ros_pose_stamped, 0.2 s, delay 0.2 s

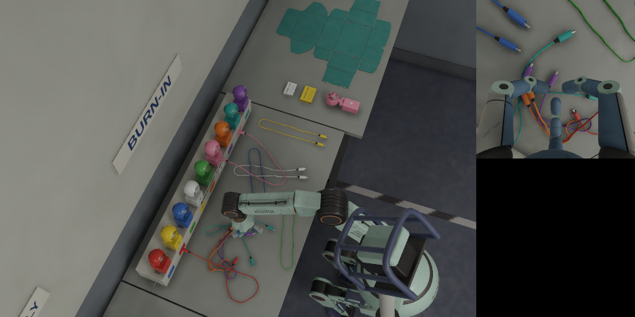R 500 123 59, -21 -7 -98, -44 90 3, 23, tips 0 -20 132, 17 9 132, -17 10 132. Base. Camera 211 709 1868, 22 -42 -88, -92 -40 -4
pose: {position: {x: 0.5003, y: 0.1230, z: 0.0591}, orientation: {x: 0.225, y: -0.968, z: 0.011, w: 0.111}}
gripper: {position: 0.0235}
thumb: {thumb_x: 0.0000, thumb_y: -0.0200, thumb_z: 0.1324}
index: {index_x: 0.0174, index_y: 0.0094, index_z: 0.1321}
middle: {middle_x: -0.0166, middle_y: 0.0101, middle_z: 0.1322}
base: {forward: 0.0000, left: 0.0000, turn_left: 0.000}

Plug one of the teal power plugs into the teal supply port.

pose: {position: {x: 0.4742, y: 0.0901, z: 0.0518}, orientation: {x: 0.140, y: -0.967, z: -0.069, w: 0.203}}
thumb: {thumb_x: 0.0000, thumb_y: -0.0194, thumb_z: 0.1330}
index: {index_x: 0.0173, index_y: 0.0093, index_z: 0.1322}
middle: {middle_x: -0.0173, middle_y: 0.0107, middle_z: 0.1323}
